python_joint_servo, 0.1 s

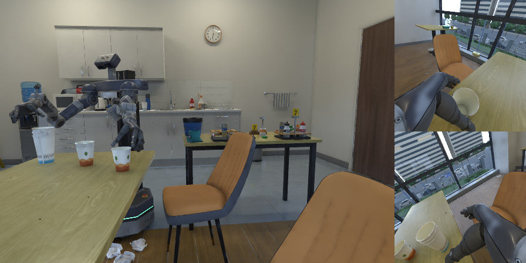R joints 6 63 -42 68 42 -51 70, 683 83 963, 15 84 -52, 98 -18 -1, 96, tips 15 -12 123, 21 106 124, 4 106 125, -13 107 122, -28 104 102. L joints 31 76 56 27 -46 -37 48, 662 704 853, 68 -1 -73, -1 -100 0, 96, tips 15 12 123, 21 -104 125, 4 -106 125, -12 -107 121, -28 -104 102. Torso joints 440. Base. Camera 1344 1377 1022, -89 -44 -13, -44 90 -1
right.servo_j([0.104, 1.100, -0.726, 1.194, 0.736, -0.898, 1.221])
right.gripper.move(0.096)
right.move_thumb(0.015, -0.012, 0.123)
right.move_index(0.021, 0.106, 0.124)
right.move_middle(0.004, 0.106, 0.125)
right.move_ring(-0.013, 0.107, 0.122)
right.move_little(-0.028, 0.104, 0.102)
left.servo_j([0.538, 1.325, 0.976, 0.465, -0.800, -0.651, 0.840])
left.gripper.move(0.096)
left.move_thumb(0.015, 0.012, 0.123)
left.move_index(0.021, -0.104, 0.125)
left.move_middle(0.004, -0.106, 0.125)
left.move_ring(-0.012, -0.107, 0.121)
left.move_little(-0.028, -0.104, 0.102)
torso.move(0.440)
base.move(0.000, 0.000, 0.000)

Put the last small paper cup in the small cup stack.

right.servo_j([0.104, 1.100, -0.726, 1.195, 0.736, -0.898, 1.221])
left.servo_j([0.582, 1.332, 0.941, 0.333, -0.861, -0.581, 0.950])
left.move_index(0.021, -0.106, 0.124)
left.move_middle(0.004, -0.107, 0.125)
left.move_little(-0.028, -0.105, 0.102)
